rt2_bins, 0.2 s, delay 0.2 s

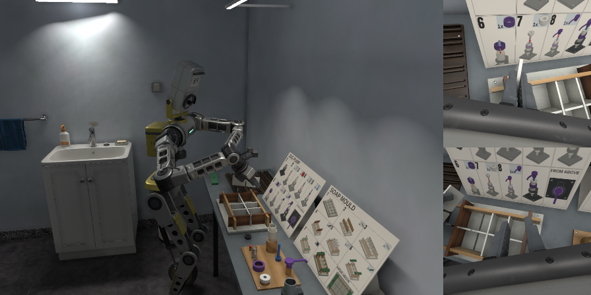R 491 -321 1020, 48 43 -77, 67 -74 0, 25. L 468 -86 946, 65 -1 -76, -1 -100 0, 4. Base. Camera 572 -1724 1620, -16 94 -29, 99 17 0

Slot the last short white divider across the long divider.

0 128 128 128 128 128 128 197 123 110 126 127 129 155 254 128 128 128
